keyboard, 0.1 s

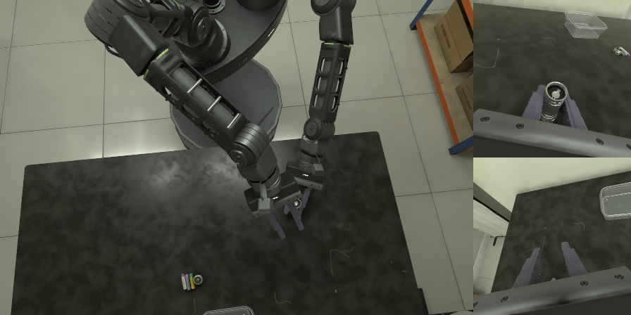R 124 797 83, 40 76 -52, -90 21 -38, 36. L 168 1009 155, -22 60 -77, -96 0 28, 27. Camera 1064, 0 95 31, 100 0 0

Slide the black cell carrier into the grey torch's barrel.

L> z33
